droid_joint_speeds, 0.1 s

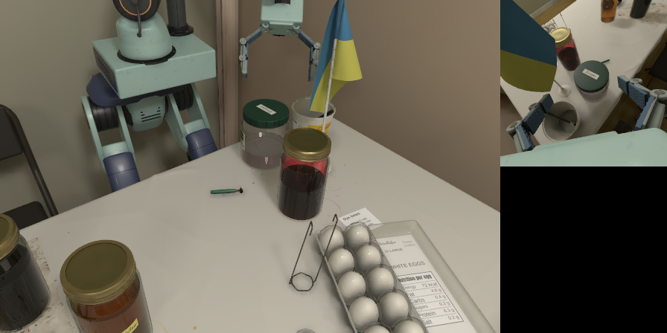R joints -63 16 2 132 -58 60 -39, 345 195 180, 60 -42 -68, -55 -83 3, 138. Torso joints 278. Camera 1023 -301 569, -67 42 -61, 52 85 2

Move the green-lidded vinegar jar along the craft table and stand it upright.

[0.42, -0.14, -0.14, -0.06, 0.47, -0.39, -0.47, 0.00, 0.000]
